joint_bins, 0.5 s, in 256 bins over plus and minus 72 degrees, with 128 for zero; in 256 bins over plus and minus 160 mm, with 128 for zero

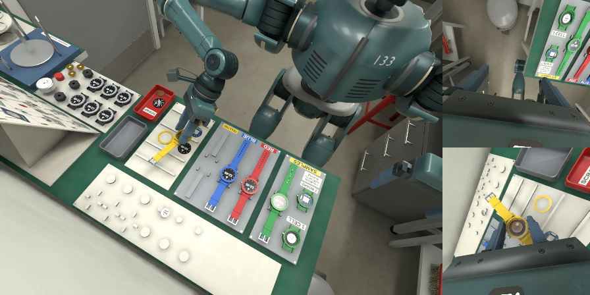R joints 112 69 -112 137 -123 81 -58, 431 -283 87, 58 -17 -80, -66 -67 -33, 45. L joints 105 60 -78 123 -69 107 -113, 343 232 179, 0 0 -100, 0 -100 0, 110. Torso joints 299. Base. Camera 676 -68 622, -44 -17 -88, -51 85 9

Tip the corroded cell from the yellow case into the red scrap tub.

136 190 131 124 152 107 95 79 128 128 128 128 128 128 128 255 127 128 128 128
